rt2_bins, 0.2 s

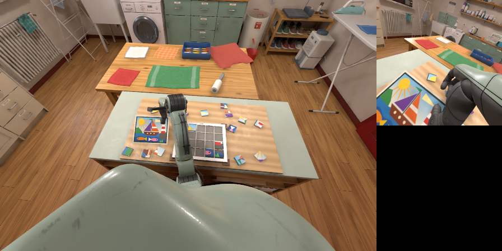R 323 522 113, -23 14 -96, 56 83 -1, 28, tips 22 24 128, 22 89 131, 8 52 90, -13 48 79. Base. Head 46 55. Camera 80 52 757, 39 41 -82, 72 -69 0

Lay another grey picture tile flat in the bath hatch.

0 135 163 127 129 132 140 193 128 128 128 128 128 128 128 128 128 128 128 128 128 128 128 128 128
